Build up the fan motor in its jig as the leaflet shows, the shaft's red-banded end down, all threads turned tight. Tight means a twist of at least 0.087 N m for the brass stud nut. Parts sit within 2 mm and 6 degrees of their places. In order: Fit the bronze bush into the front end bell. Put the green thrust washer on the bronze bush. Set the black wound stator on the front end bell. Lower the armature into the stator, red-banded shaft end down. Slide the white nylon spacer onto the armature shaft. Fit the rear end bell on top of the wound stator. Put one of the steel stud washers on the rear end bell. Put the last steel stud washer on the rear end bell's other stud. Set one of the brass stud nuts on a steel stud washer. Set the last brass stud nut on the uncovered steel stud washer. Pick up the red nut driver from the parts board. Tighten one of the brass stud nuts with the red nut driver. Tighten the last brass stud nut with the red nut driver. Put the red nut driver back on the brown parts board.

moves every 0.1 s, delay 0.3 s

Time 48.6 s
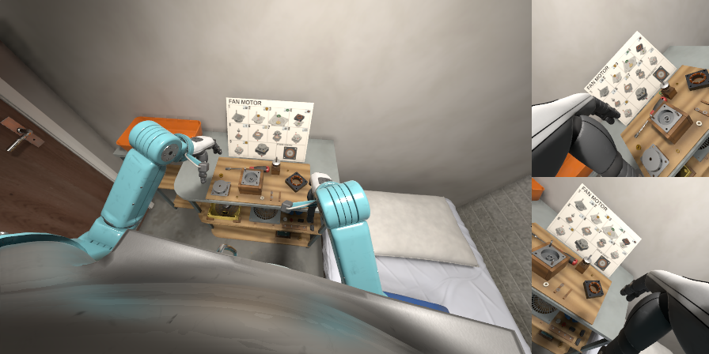C555 R534616309500600500527500596096t515488623i521606624m504606625e553611233 L459612341500600500473500404096t515512623i521394624m504394625e410603273 E513556

hold
L504495503500503500500
L509487507500507500500
L515480512500514500500
L519475514500520500500
L521472516500524500500
L521472515500526500500
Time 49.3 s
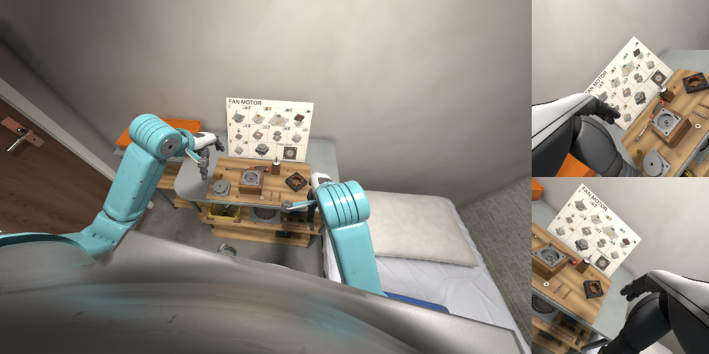C555 R534616309500600500527500596096t515488623i521606624m504606625e553611233 L461609343500600500466500406096t515512623i521394624m504394625e411602277 E513556

L520472515500526499500
L520472515500524499500
L518475514500520500500
L515480511500514500500
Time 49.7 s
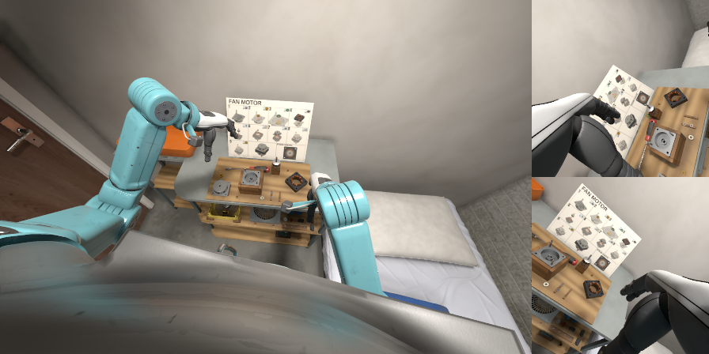C555 R534616309500600500527500596096t515488623i521606624m504606625e553611233 L470597349499600500436500423096t515512623i521394624m504394625e414596292 E513556

L510487507500508499500e504488515
hold
hold
hold
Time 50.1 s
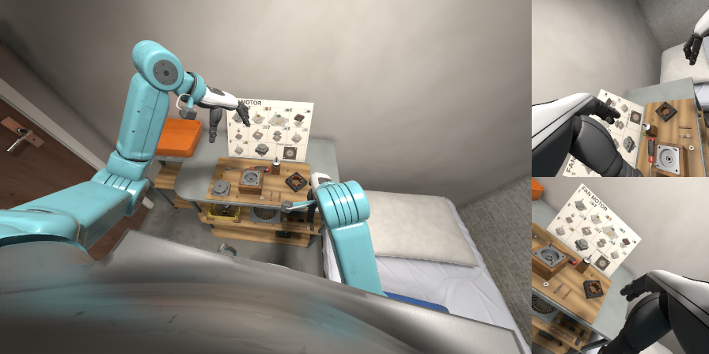C555 R534616309500600500527500596096t515488623i521606624m504606625e553611233 L478588354500600500418500442096t515512623i521394624m504394625e419588304 E513556

L500500500
hold
R500501502500497499500
R500502505501493498500e513499505
R502504508501488496500e522498509
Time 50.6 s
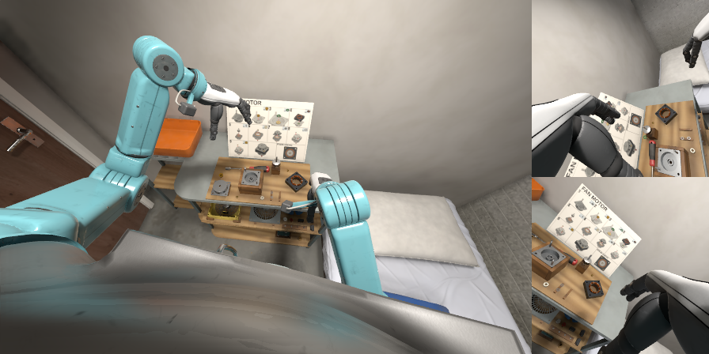C555 R534616309500600500527500596096t515488623i521606624m504606625e553611233 L478587355500600500418500443096t515512623i521394624m504394625e419586306 E513556

R504506511500484495500e530497512
R506508512500481494500e536494514
R510509513499479493500e543491516
R516510513498477493500e549486518
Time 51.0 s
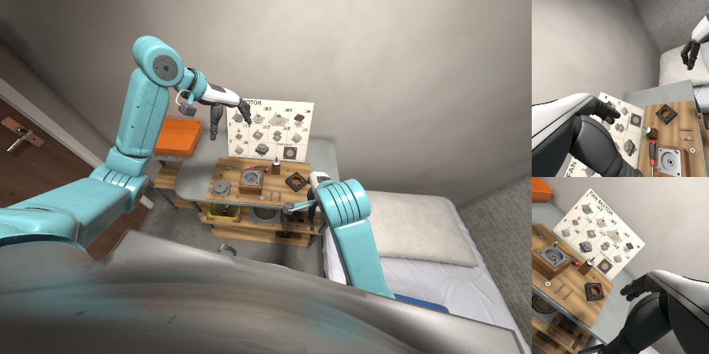C555 R535617311503600501517499598096t515488623i521606624m504606625e558611235 L478587355500600500418500443096t515512623i521394624m504394625e419586306 E513556

R524510513497477493500e554480518
R531508512495478493500e557473516
R539504511494480494500e557467514
R546499509493483496500e557461510
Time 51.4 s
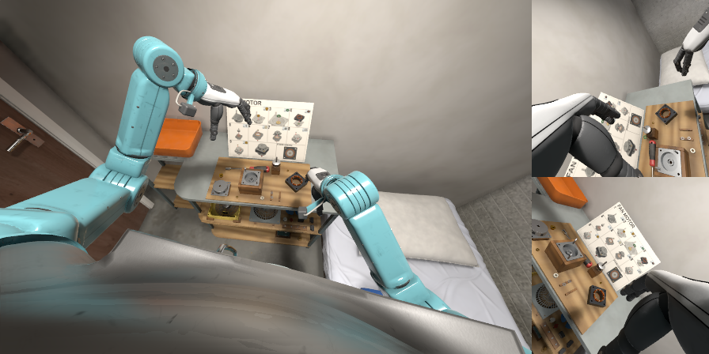C555 R540621316513599501487500599096t515488623i521606624m504606625e576607241 L478587355500600500418500443096t515512623i521394624m504394625e419586306 E513556

R552493507493487499500e555456506
R556485506493491501500e552452500
R556477504494494503500e546450495
R555470502496498505500e540450489
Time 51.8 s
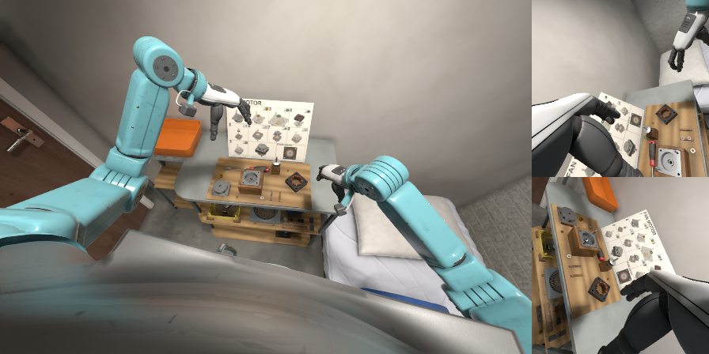C555 R556623320522598498459511591096t515488623i521606624m504606625e600594247 L478587355500600500418500443096t515512623i521394624m504394625e419586306 E513556

R552465501498501507500e534452484
R548462500500503508500e528455481
R543461499502504508500e522460479
R537462498503505508500e516467480
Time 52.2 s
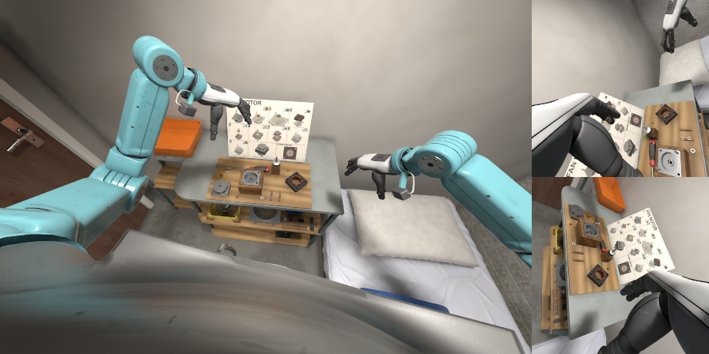C555 R579614321519598493450516585096t515488623i521606624m504606625e619573244 L478587355500600500418500443096t515512623i521394624m504394625e419586306 E513556

R531465497504505508500e512473480
R525470497504505506500e508479484
R518478498503504505500e505485488
R511486499502502503500e503490492
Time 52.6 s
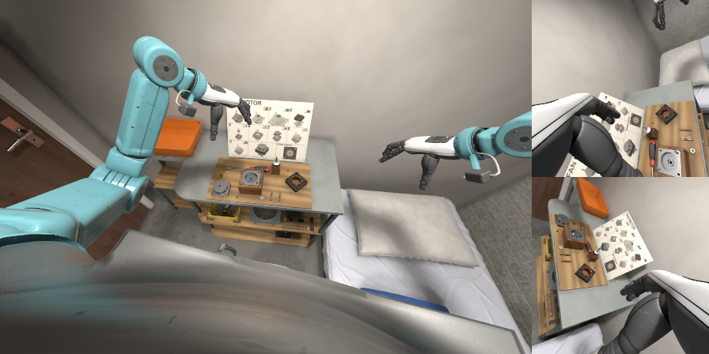C555 R598598320508600495454508588096t515488623i521606624m504606625e629556235 L478587355500600500418500443096t515512623i521394624m504394625e419587306 E513556

R504494500
hold
R500500500
hold
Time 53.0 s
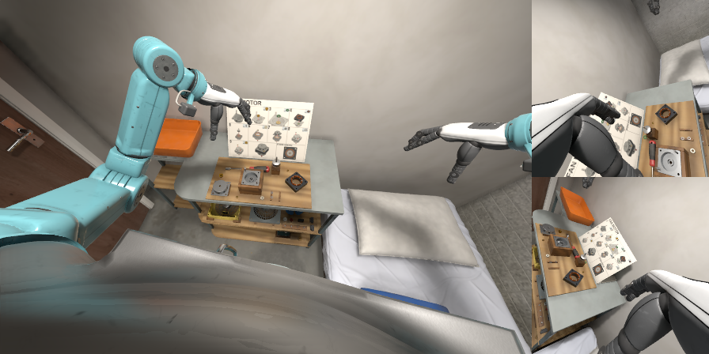C555 R606588319500600500458500591096t515488623i521606624m504606625e631549229 L478587355500600500418500443096t515512623i521394624m504394625e419586306 E513556

hold
B502505503
B507517510
B513531518
B517543524
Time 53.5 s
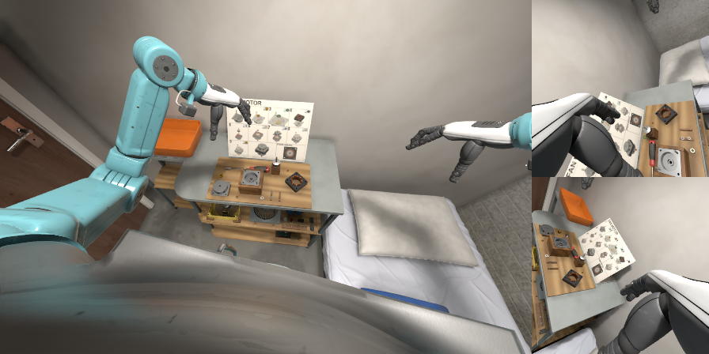C555 R606587319500600500458500591096t515488623i521606624m504606625e631549229 L478587355500600500418500443096t515512623i521394624m504394625e419586306 E513556

B519550527
B520551528
B518546526
B514537521
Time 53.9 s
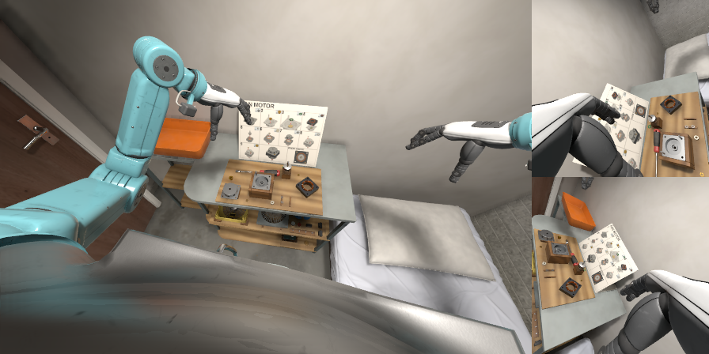C555 R606587319500600500458500591096t515488623i521606624m504606625e631549229 L478587355500600501418500443096t515512623i521394624m504394625e418586306 E513556

B509523513
hold
L504498497500500501500
hold
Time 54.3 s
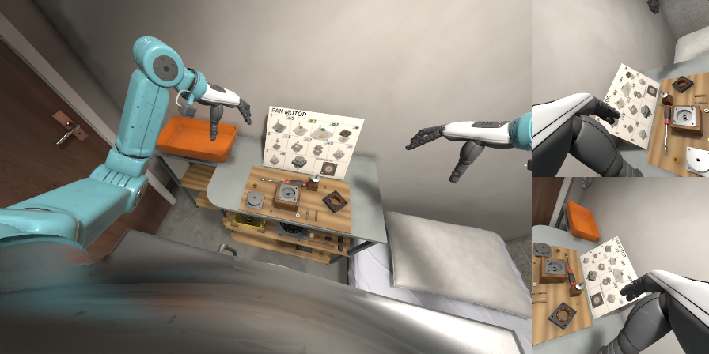C555 R606587319500600499458501591096t515488623i521606624m504606625e632549228 L478587354501600500418501443096t515512623i521394624m504394625e420586305 E513556

L501500500
hold
hold
hold
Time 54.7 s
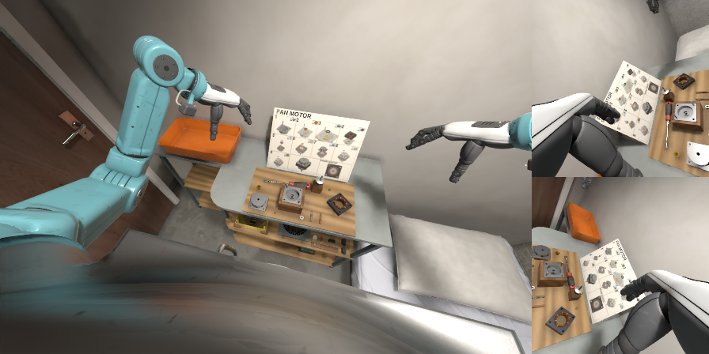C555 R606587320500600500458500591096t515488623i521606624m504606625e630549230 L478587355500600500418500443096t515512623i521394624m504394625e418586307 E513556

hold
hold
hold
hold
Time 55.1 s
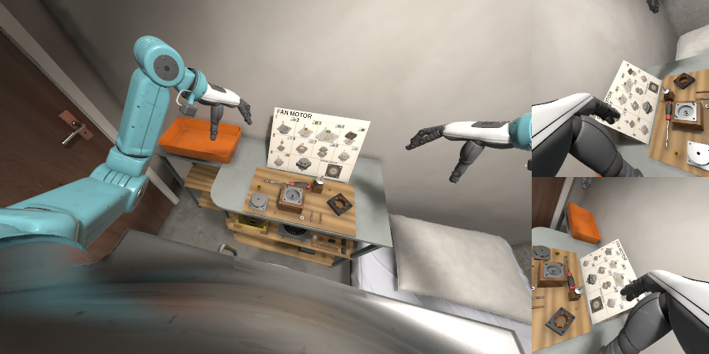C555 R606587319500600500458500591096t515488623i521606624m504606625e631549229 L478587355500600500418500443096t515512623i521394624m504394625e419586306 E513556

R500504500e500505500 L500503500e497502500
R501509500e499513501 L501509500e494505501
R500515500e499520501 L500515500e493510502
R500519500e500524501 L500519500e493515502
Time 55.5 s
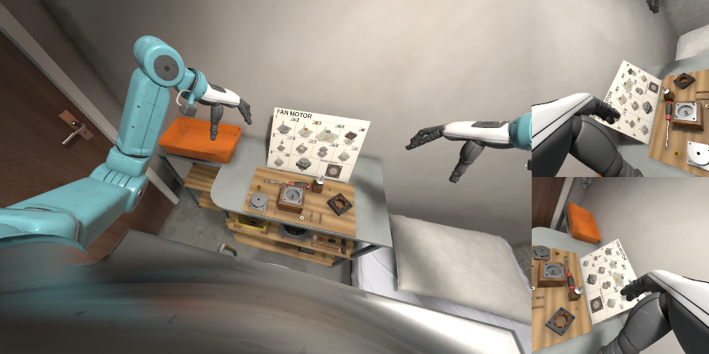C555 R606587319500600500458500591096t515488623i521606624m504606625e632549229 L478587355500600500418500443096t515512623i521394624m504394625e419586306 E513556

R500524500e500526501 L500524500e493519501
R500528500e500527501 L500528500e493521499
R500525501e500526501 L500525500e494520500
R499522500e500524501 L500522500e496519502
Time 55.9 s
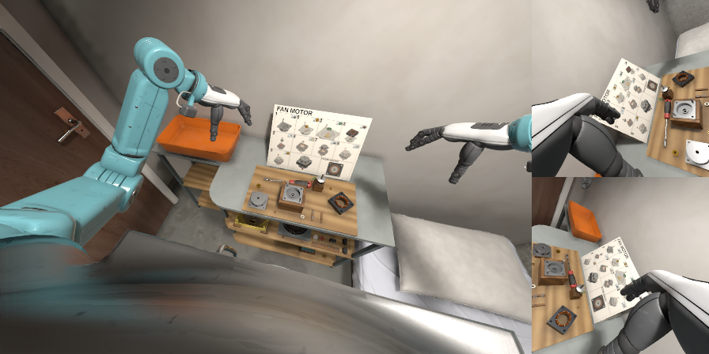C555 R606588319500600500458500591096t515488623i521606624m504606625e631551229 L478588354500600500418500443096t515512623i521394624m504394625e416585306 E513556

R500521500e501523501 L500520501e497519503
R500522500e501523501 L500521500e497520503
R500522500e501523501 L500522500e496520503
R500522500e501524501 L500523500e496521502
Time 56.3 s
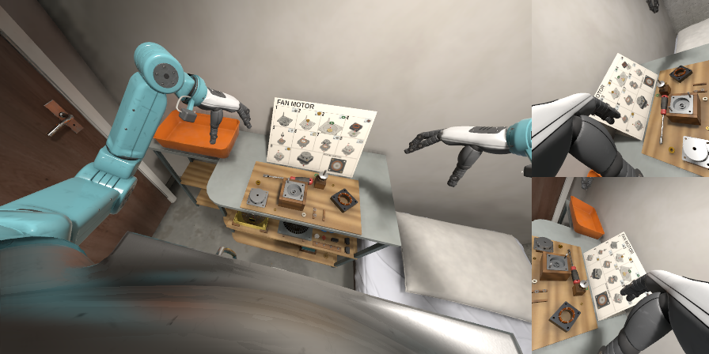C555 R605589318500600500458500591096t515488623i521606624m504606625e631553228 L478589353500600500418500443096t515512623i521394624m504394625e413584305 E513556

R500522500e501524501 L500523500e497520502
R500522500e501523501 L500522500e497520502
R501522500e501522501 L500522500e497519503
R501521500e501522501 L500521500499500500500e496519503
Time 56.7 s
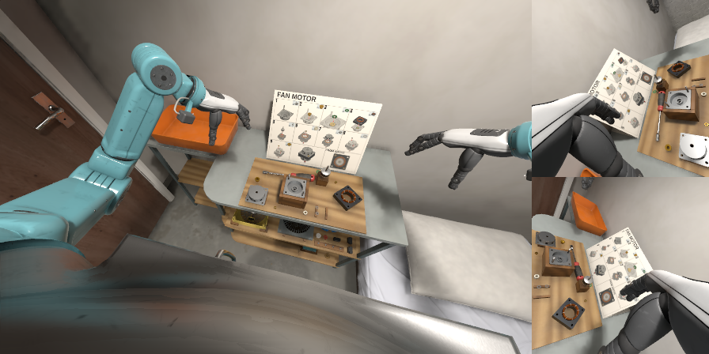C555 R605589316500600500458500591096t515488623i521606624m504606625e631553226 L477589351500600500418500443096t515512623i521394624m504394625e411584304 E513556

R500520500e501521501 L500520500e497519503
R500520500e501520501 L500519500e497518503
R500520500e502519501 L500519500e496518503
R500520500e502520501 L500520500e495518503
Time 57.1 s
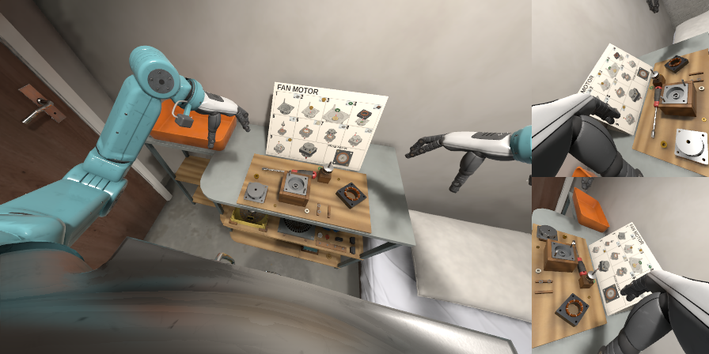C555 R604589314500600500458500591096t515488623i521606624m504606625e630554224 L477589349500600500418500443096t515512623i521394624m504394625e409583303 E513556

R500519500e502521501 L500520500e495518503
R500518500e502521501 L500518500e495517504
R500515500e502519502 L500514500e495515506
R500509499e501515501 L500509500501500500500e495510505
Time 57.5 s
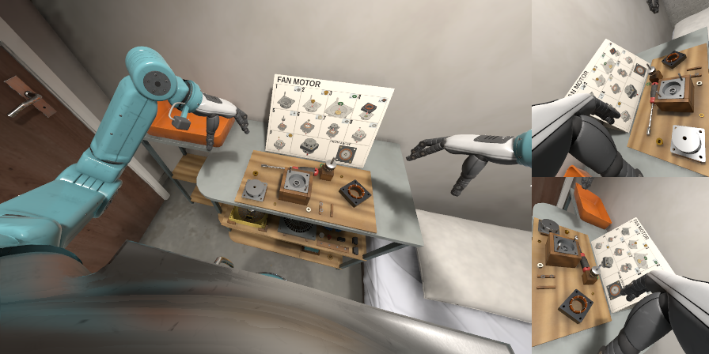C555 R604589311500600500458500591096t515488623i521606624m504606625e630553222 L476589347500600499418500443096t515512623i521394624m504394625e407582302 E513556

Le496503502
L500501499
hold
hold
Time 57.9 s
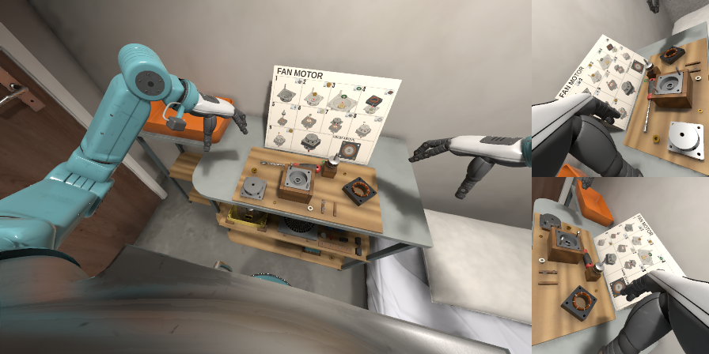C555 R603587309500600500458500591096t515488623i521606624m504606625e630553219 L475587344500600500418500443096t515512623i521394624m504394625e404580302 E513556

hold
E498499
E484489
L500500500 E462474
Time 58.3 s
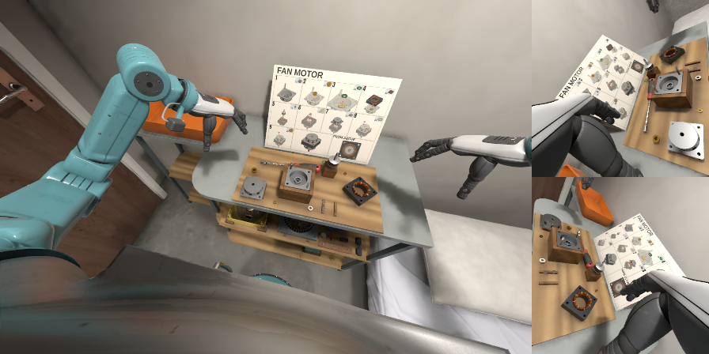C555 R603587309500600500458500591096t515488623i521606624m504606625e630553219 L475587344500600500418500443096t515512623i521394624m504394625e404579302 E513556

E447463
E450466
hold
hold
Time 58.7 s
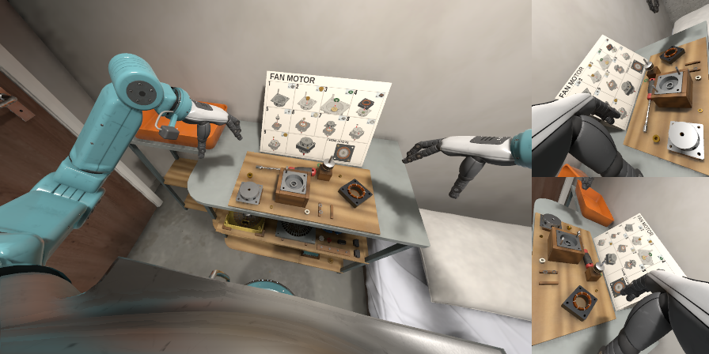C553 R598587314500600500453500588096t515488623i521606624m504606625e631554227 L469587342500600500421500439096t515512623i521394624m504394625e400580295 E510554

hold
hold
hold
hold
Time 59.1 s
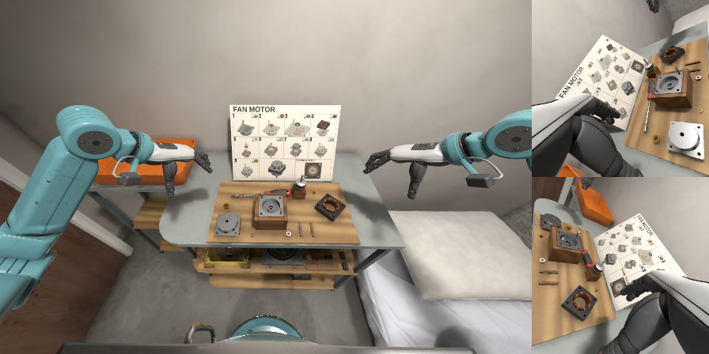C546 R583589328500600500439500579096t515488623i521606624m504606625e630556248 L451589333500600500433500426096t515512623i521394624m504394625e391582276 E500547

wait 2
Li498500500m500512501
Li496500500m500543488
Li495500500m501558464
Lm502544455
Li498500500m502520465
Lm501505485
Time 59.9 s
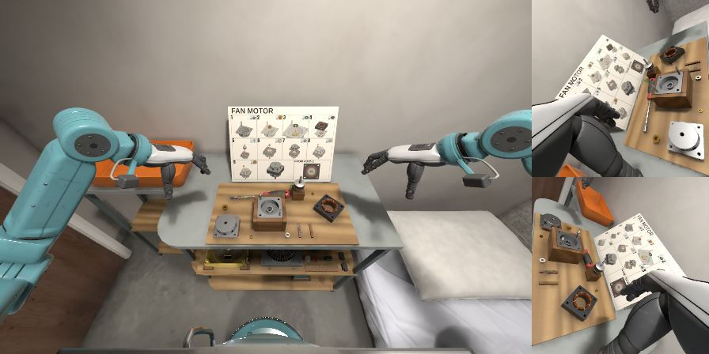C546 R583589329500600500438500579096t515488623i521606624m504606625e630556248 L450589333500600500433500426094t515512623i519394624m504411625e391582276 E500547

Lm500502493
Lm500501495
L501502501t500495501i499505501
L503506503500501500500t500490501i499511501
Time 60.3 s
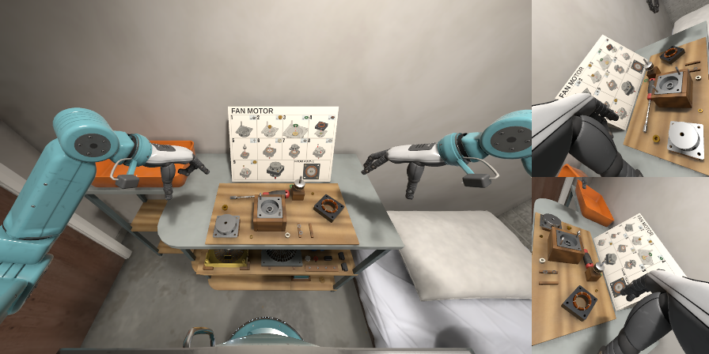C546 R583589329500600500438500579096t515488623i521606624m504606625e630556248 L450589333500600500433500426072t515512623i516395624m506456579e391582276 E500547

L507516506500504500500t500488501i500512501
L511529509500507500500t500489499i500513495
L514540512500510500500t500489494i500513488
L515545513500512500500t500488487i501513483
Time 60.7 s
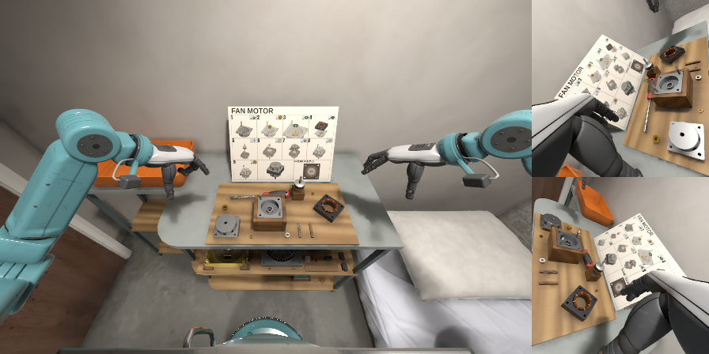C546 R583589329500600500438500579096t515488623i521606624m504606625e630556248 L451590334500600500433500426064t515507624i515401625m506457574e391582276 E500547

L516547514500513500500t500488484i501510487
L516547514500513500500t500491488i501510494
L515544513500512499500t501489494i501509499
L513539511500510499500t501490498i500505500
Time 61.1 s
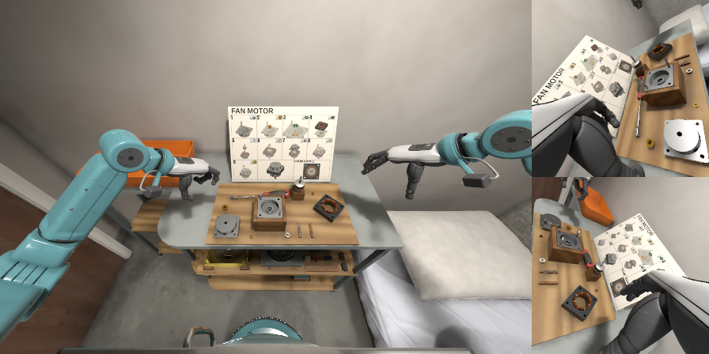C546 R583589329500600500438500579096t515488623i521606624m504606625e630556248 L457605338500600500423500436038t516491619i515420614m506457574e396587275 E500547

L511532509501507500500t500498499i500503499
L507524506t500495498i501508497m500500498
L503515503t500501499i500501500m500499500
L501507500500500500500t501498500
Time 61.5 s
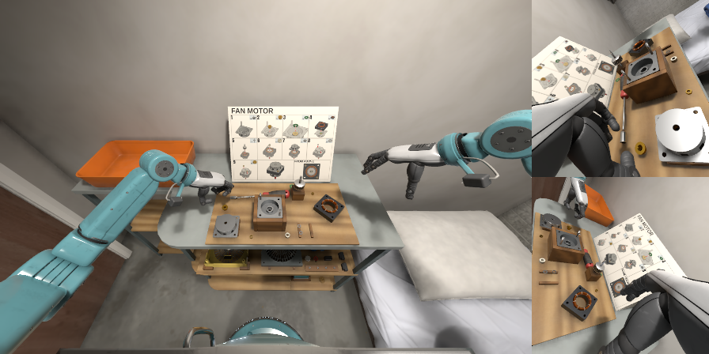C546 R583589329500600500438500579096t515488623i521606624m504606625e630556248 L463624343500600499413500450020t516478607i517430608m506457574e403592276 E500547

Lm500500501
hold
Lt500499500
L499503500
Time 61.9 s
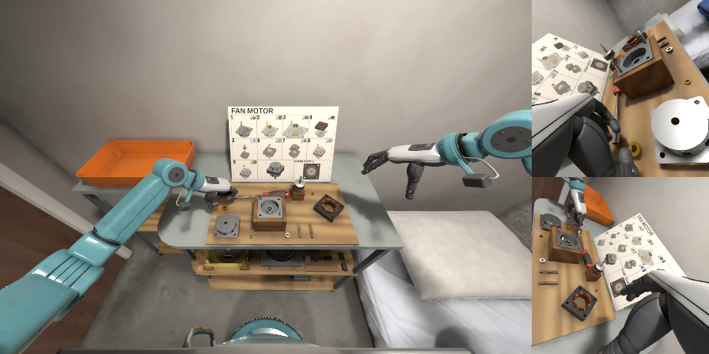C546 R583589329500600500438500579096t515488623i521606624m504606625e630556248 L465631345500600500412500453017t517476606i517433607m506456574e406593276 E500547

L500510500
L500516500
L500517500
L500514501
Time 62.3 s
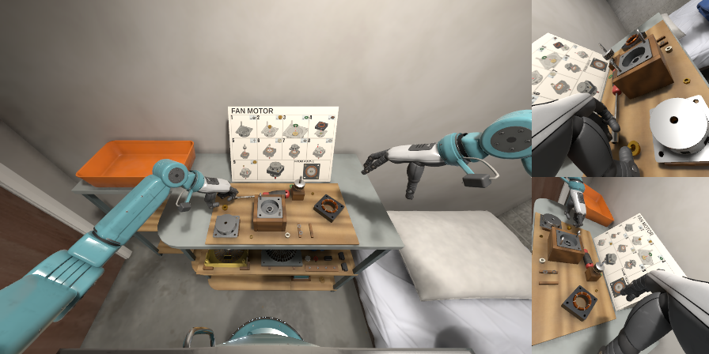C546 R583589329500600500438500579096t515488623i521606624m504606625e630556248 L465632345500600500412500453016t517475606i517432608m506456574e405593276 E500547

L500510500
L500506500
L500504500
hold
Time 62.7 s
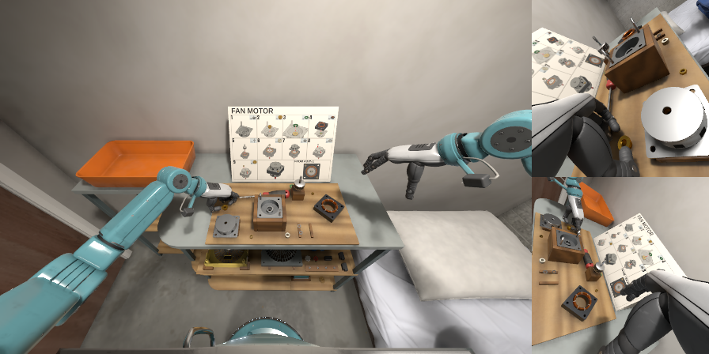C546 R583589329500600500438500579096t515488623i521606624m504606625e630556248 L465639345500600500412500453016t517475606i517432608m506456574e407595275 E500547

hold
hold
Lt501495500i501505500
hold
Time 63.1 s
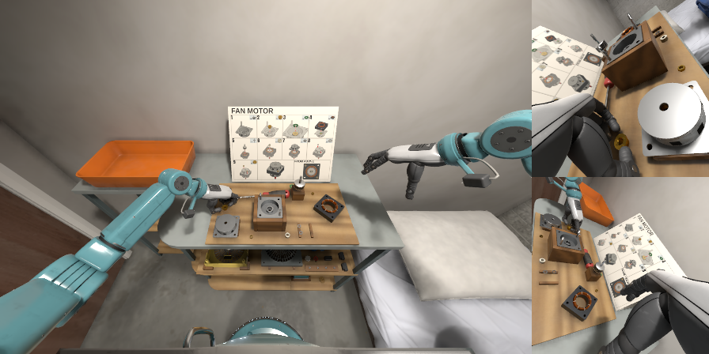C546 R583589329500600500438500579096t515488623i521606624m504606625e630556248 L465640345500600500412500453016t517475606i517432608m506456574e407595275 E500547

Lt500496500i500505500
Lt500498500i500505500
Li501505500
Lt500498500i501505500
Lt500500499i500501499
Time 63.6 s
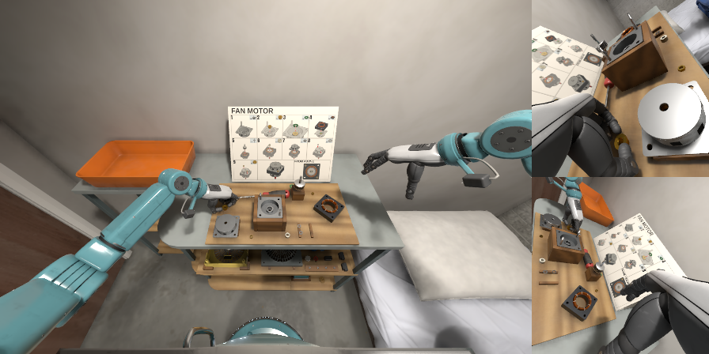C546 R583589329500600500438500579096t515488623i521606624m504606625e630556248 L465640345500600500412500453009t518470606i518437608m506457574e407595275 E500547

Lt500497498i500503498m500500497
hold
Lt501495498i501505498m500500497
Lm500500497
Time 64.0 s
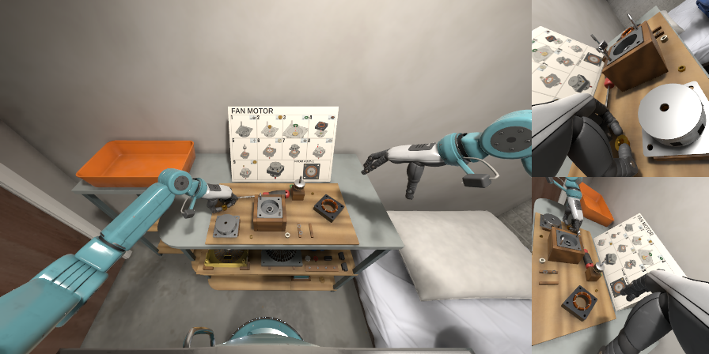C546 R583589329500600500438500579096t515488623i521606624m504606625e630556248 L465640345500600500412500453008t517471607i518439608m506457574e407595275 E500547

Lt500496498m500500497
Lm500500497
L500498500
L500492500m500500497
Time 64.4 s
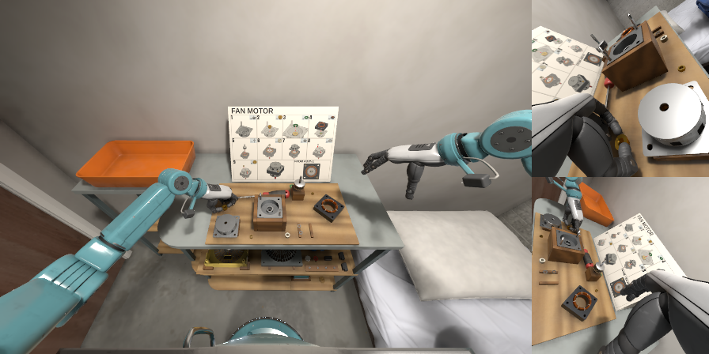C546 R583589329500600500438500579096t515488623i521606624m504606625e630556248 L465640345500600500412500453007t518470607i518438608m506456570e407595275 E500547

L503483500
L507475499
L515469497m500499497
L526466494
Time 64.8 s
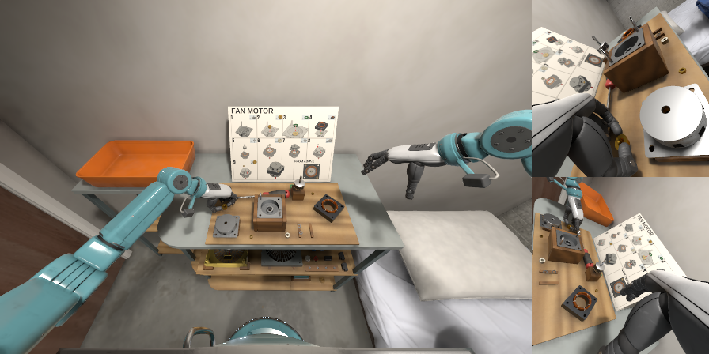C546 R583589329500600500438500579096t515488623i521606624m504606625e630556248 L465638345500600500412500453007t518470607i518438608m506456566e407595275 E500547

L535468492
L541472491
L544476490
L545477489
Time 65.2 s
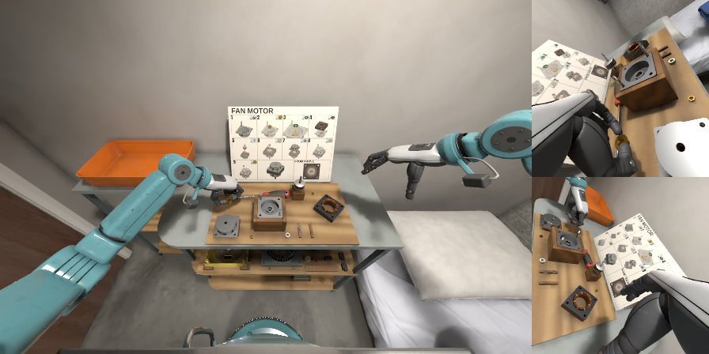C546 R583589329500600500438500579096t515488623i521606624m504606625e630556248 L473625343500600500412500453008t518470607i518438608m506456563e408593278 E500547

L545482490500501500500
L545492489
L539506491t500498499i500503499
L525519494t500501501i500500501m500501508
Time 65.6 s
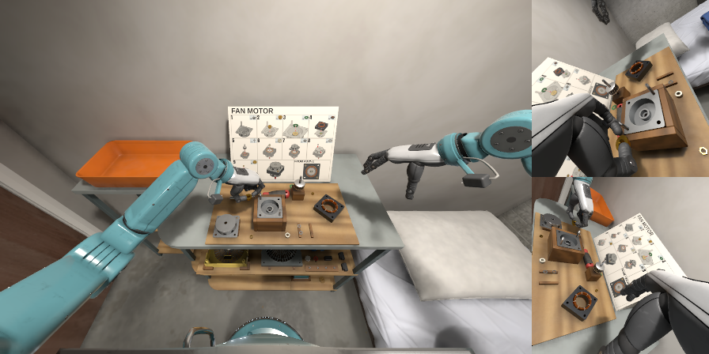C546 R583589329500600500438500579096t515488623i521606624m504606625e630556249 L491615338500600500412500453004t518468606i519441607m506455563e418593284 E500547

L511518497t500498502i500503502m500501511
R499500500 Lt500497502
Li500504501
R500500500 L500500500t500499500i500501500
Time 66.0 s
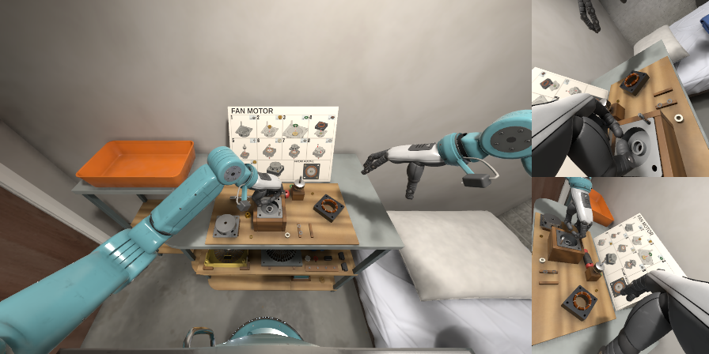C546 R583589329500600500438500579096t515488623i521606624m504606625e630556249 L505618334499600500412499453001t518466605i519444607m506457567e428594286 E500547

L499494500500498500500t500506500i499491500
L497486500499494500500t499511500i498485499
L490483502499487499500t499511501
L481486503498480499500
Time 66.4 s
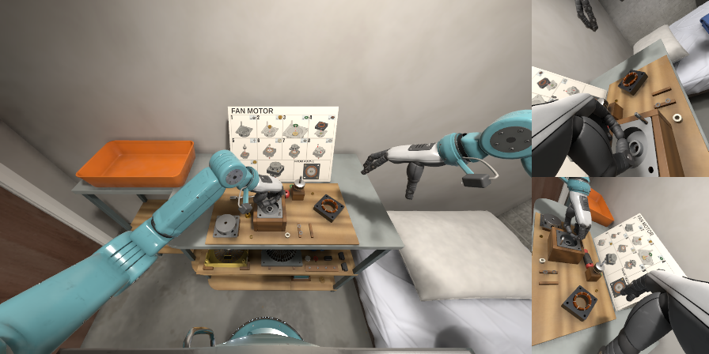C546 R583589329500600500438500579096t515488623i521606624m504606625e630556249 L505619334500600500412500453000t518463607i519446608m506457574e429595285 E500547

L474494503498475498500t500502499
L473500503498473498500i500499500
L475506502498472498500t500500499
L477511502498472498500
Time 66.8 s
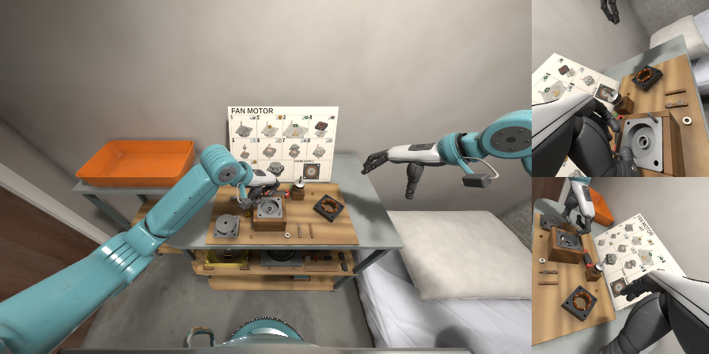C546 R583589329500600500438500579096t515488623i521606624m504606625e630556249 L500613335501600498424500435015t517475608i517432607m506456574e427595285 E500547

L481517502499472497500
L486522501499472497500
L491526500499474497500
L494527500500477498500
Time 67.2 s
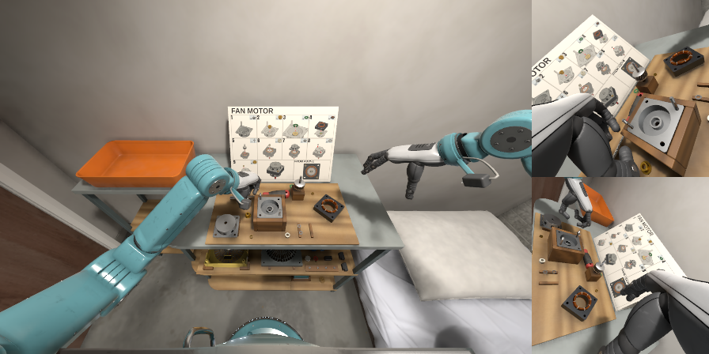C546 R583589329500600500438500579096t515488623i521606624m504606625e630556249 L489616336507600497456500410015t517474606i517432608m506456574e423599278 E500547

L497525500500483499500
L499520500500490499500
L500513500
L500506500
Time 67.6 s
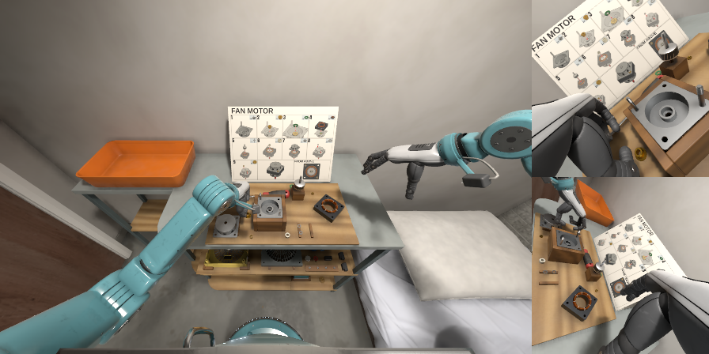C546 R583589329500600500438500579096t515488623i521606624m504606625e630556249 L486626337512599499491500400015t517474606i517432608m506456574e426605269 E500547

hold
hold
L500501500
L501507499
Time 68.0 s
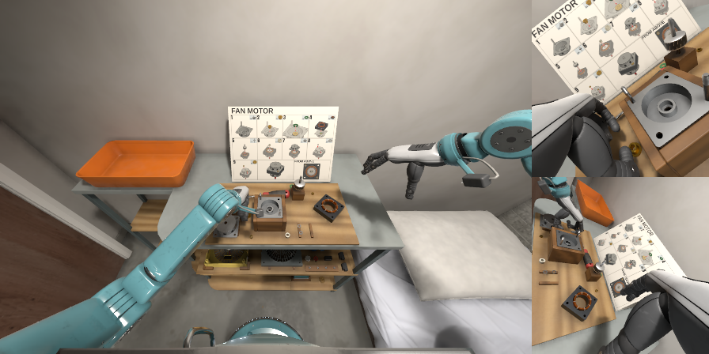C546 R583589329500600500438500579096t515488623i521606624m504606625e630556249 L486631337513599499497500400015t517474606i517432608m506456574e427607266 E500547

L502515499
L502517499
L502515500
L502511500
L501508500
